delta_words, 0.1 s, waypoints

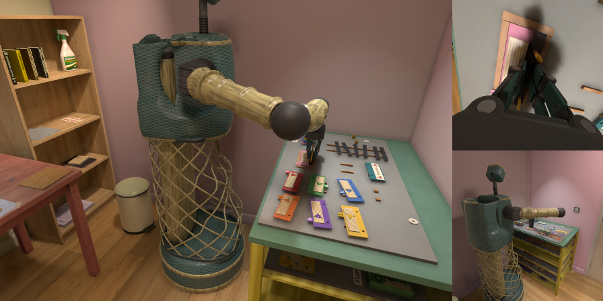R 412 585 1193, 0 100 0, 95 0 -32, 18. Base. Camera 632, 0 43 90, 100 0 0

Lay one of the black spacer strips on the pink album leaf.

R up 1 open 26 B500500500
